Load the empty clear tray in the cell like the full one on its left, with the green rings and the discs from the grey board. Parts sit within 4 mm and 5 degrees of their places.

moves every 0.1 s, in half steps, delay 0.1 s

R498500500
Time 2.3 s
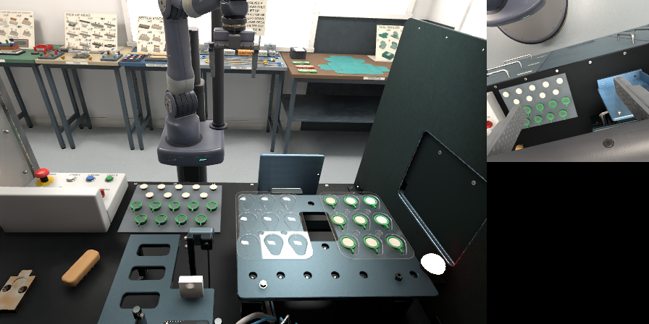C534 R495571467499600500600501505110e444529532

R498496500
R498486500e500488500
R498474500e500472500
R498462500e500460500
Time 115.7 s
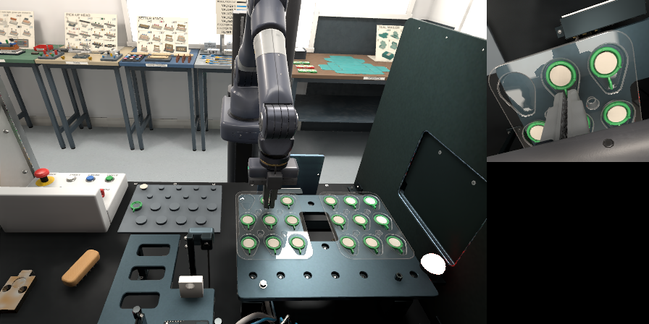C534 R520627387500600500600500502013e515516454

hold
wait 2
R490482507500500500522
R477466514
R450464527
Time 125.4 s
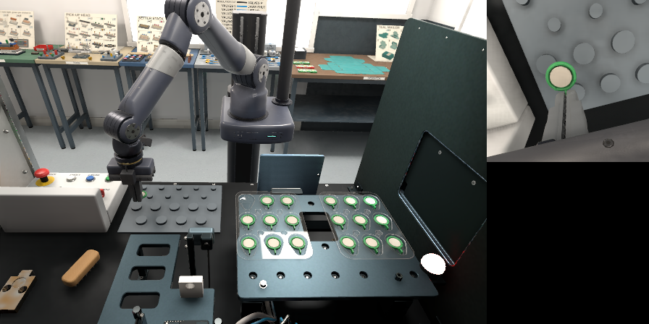C534 R433641409499600500600501502001e469524460

R592452474
R592458474
R592458474
R592458474
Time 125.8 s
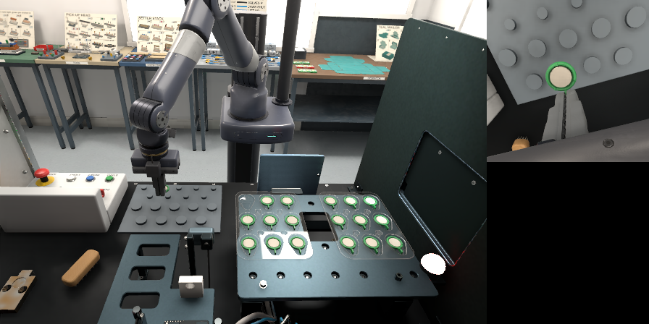C534 R453631403499600500600501502001e482516460

R594460474
R594460474
R592460474
R594462474
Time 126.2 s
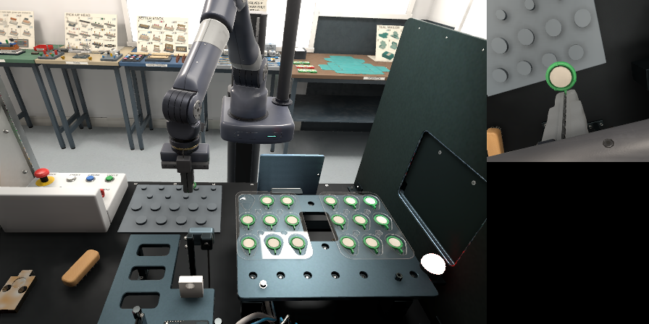C534 R473623397499600500600501502001e493512461

R598470473
R598480471
R598488471
R594496474
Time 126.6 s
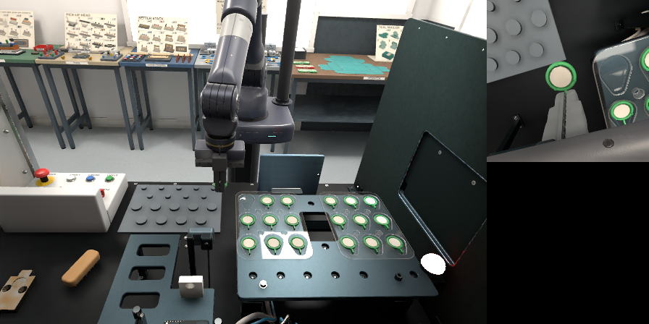C534 R492618391499600500600501502001e501511460

R575502479
R553504484
R526502494
hold
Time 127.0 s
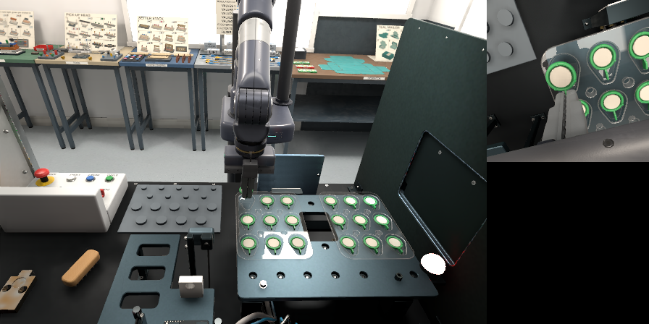C534 R506619387499600500600501502001e509513457

hold
hold
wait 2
R498498502
R496498502
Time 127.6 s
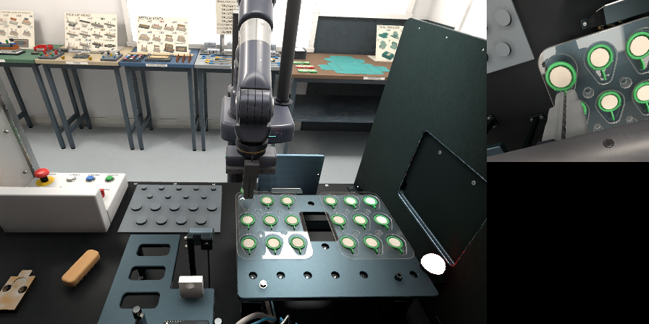C534 R506619387499600500600501502001e509513457

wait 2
R500498502
R500500502
R500514502
R498528502
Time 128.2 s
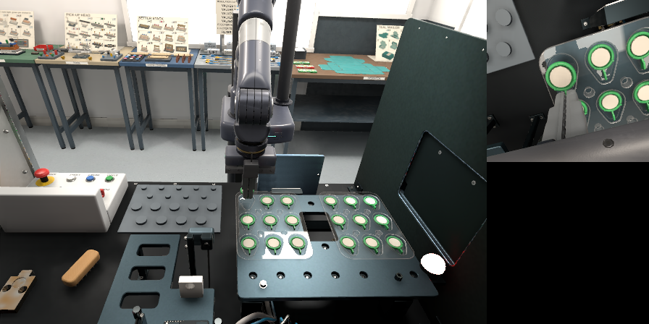C534 R506619387499600500600501502001e509513457

R498532502
R500528502
R500520504
R500512502
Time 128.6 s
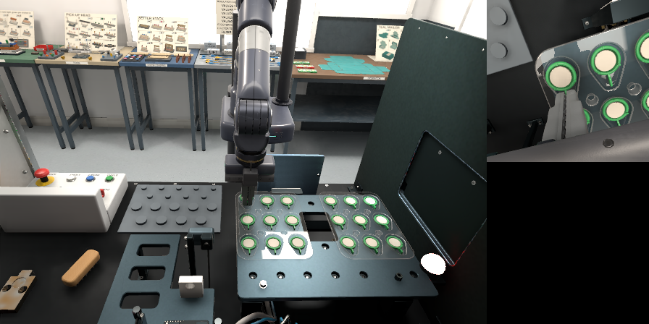C534 R506626387499600500600500502001e509516454

hold
hold
hold
R498498502500500498512
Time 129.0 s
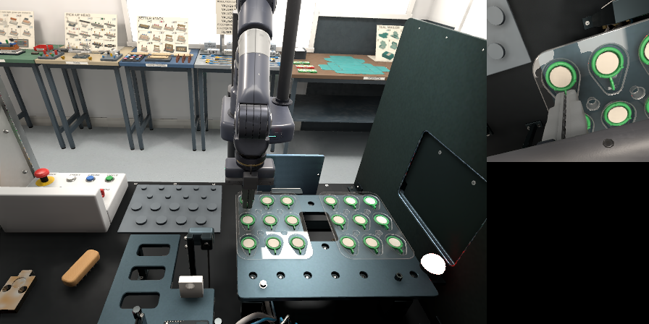C534 R506627387499600500600501502001e509516454

R498496502
hold
hold
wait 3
R500478504500500500522
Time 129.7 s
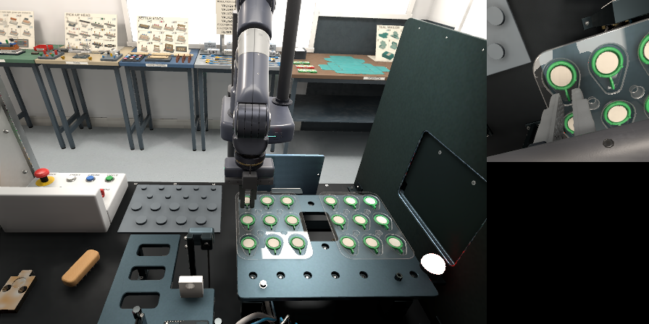C534 R506627387500600500600500502013e509516454

R500454504500500500540
R505426508498500500540
R509408513500500500540
R514398523500500500540
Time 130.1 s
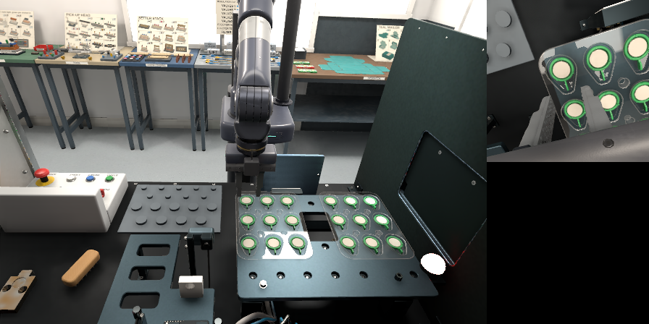C534 R507613388500600500600500502044e509509461

R518398529500500500540
R522404535500500500540
R524412536502500500540
R522428533502500500539
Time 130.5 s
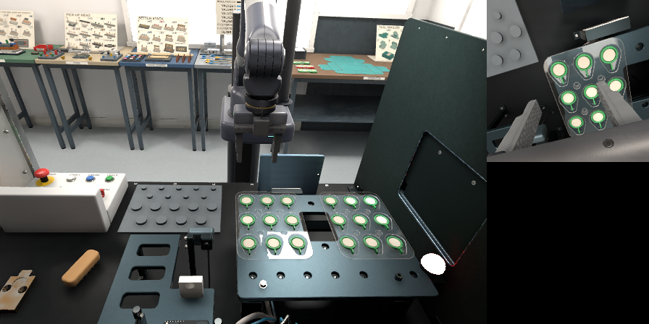C534 R512592395500600500600500502080e511501473

R516448523
R507474514
hold
hold
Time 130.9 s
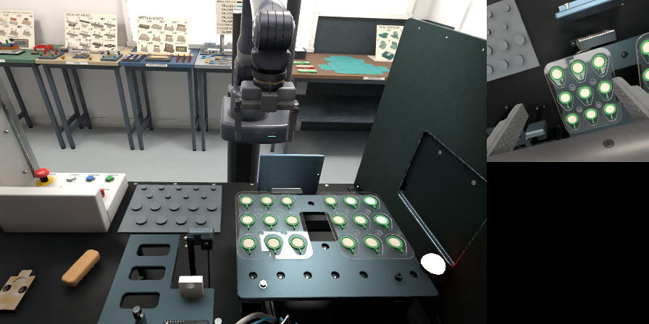C534 R514585398500600500600500502110e512498478

hold
hold
hold
hold
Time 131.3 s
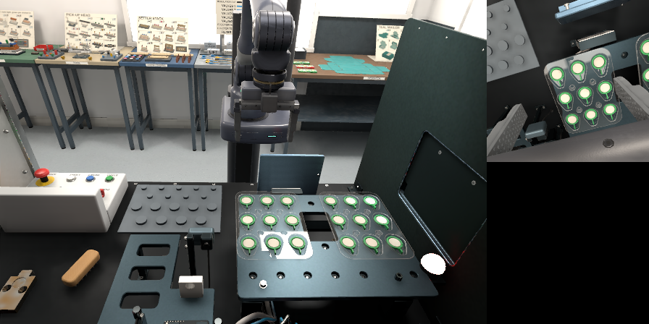C534 R514585398500600500600500502110e512498478

hold
hold
hold
hold
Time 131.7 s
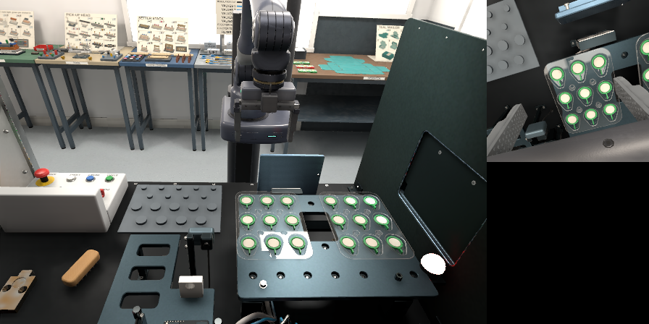C534 R514585398500600500600500502110e512498478

done
